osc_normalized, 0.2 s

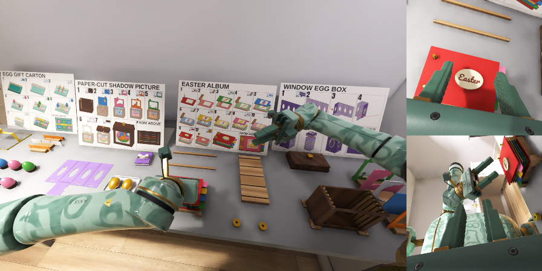R 452 -327 199, -4 99 -12, 14 -12 -98, 24. L 451 -81 112, 60 -35 -71, -49 -87 2, 58. Base. Head -22 39. Camera 178 -33 508, 72 -29 -63, -38 -93 0

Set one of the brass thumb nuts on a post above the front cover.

[0.000, 0.000, 0.000, 0.000, 0.000, 0.000, 0.56, -0.099, 0.007, 0.068, 0.028, 0.113, 0.078, -0.01, 0.000, 0.000, 0.000, 0.000, 0.000]
